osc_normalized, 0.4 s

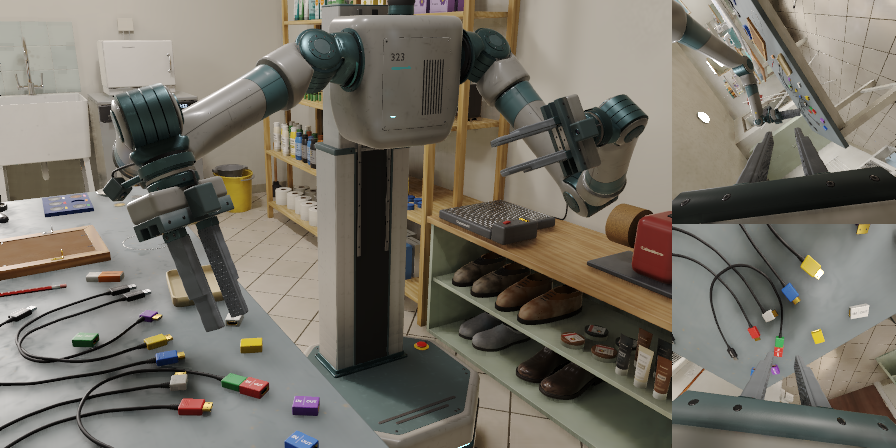R 621 -629 89, 37 20 -91, -58 82 -5, 38. L 558 -125 227, -5 -98 -17, 43 13 -89, 39. Camera 1269 -809 418, -84 44 -31, 46 89 -1

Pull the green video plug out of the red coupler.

[0.070, -0.038, -0.146, -0.001, 0.096, 0.044, 0.40, 0.002, -0.093, -0.032, -0.010, 0.121, 0.007, 0.38]
